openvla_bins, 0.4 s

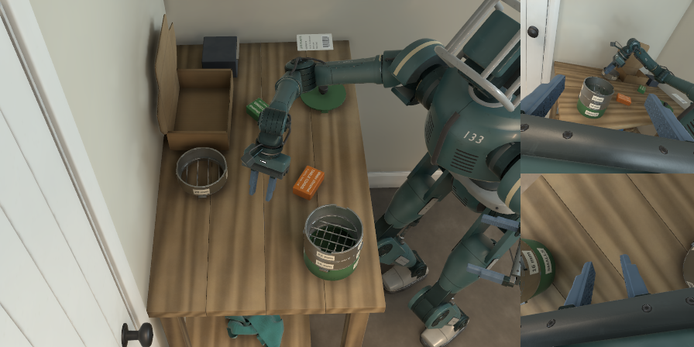R 2 50 1699, -14 84 52, -90 -33 28, 36. L 461 147 1377, -90 -27 33, 40 -81 43, 110. Base. Camera 1515, -3 -60 -80

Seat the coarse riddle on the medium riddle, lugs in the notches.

73 104 177 127 143 149 83 128 128 128 128 128 128 255 128 128 128
